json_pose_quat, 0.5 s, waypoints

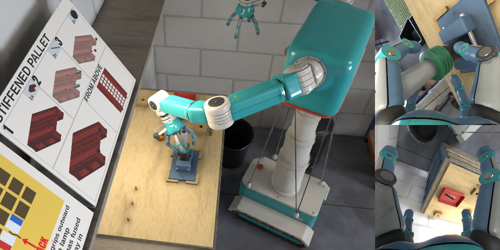R 391 -48 360, 0 0 -100, 0 100 0, 126, tips 0 -73 123, 72 0 123, 0 72 123, -72 0 123. L 373 522 141, -61 16 -78, 71 55 -44, 64, tips 0 39 123, 39 0 123, 0 -39 123, -39 0 123. Base. Camera -129 1389 1388, 33 -58 -74, -87 -49 0
{"right": {"position": [0.391, -0.048, 0.360], "rotation": [0.001, 0.000, -1.000, 0.000], "gripper": 0.126, "thumb": [0.000, -0.073, 0.123], "index": [0.072, 0.000, 0.123], "middle": [0.000, 0.072, 0.123], "ring": [-0.072, 0.000, 0.123]}, "left": {"position": [0.373, 0.522, 0.141], "rotation": [0.324, -0.465, -0.819, 0.084], "gripper": 0.064, "thumb": [0.000, 0.039, 0.123], "index": [0.039, 0.000, 0.123], "middle": [0.000, -0.039, 0.123], "ring": [-0.039, 0.000, 0.123]}, "base": [0.000, 0.000, 0.000]}

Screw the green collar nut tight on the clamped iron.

{"right": {"position": [0.391, -0.047, 0.360]}, "left": {"position": [0.373, 0.527, 0.141], "rotation": [0.234, 0.019, -0.942, 0.242], "index": [0.040, 0.000, 0.123]}}
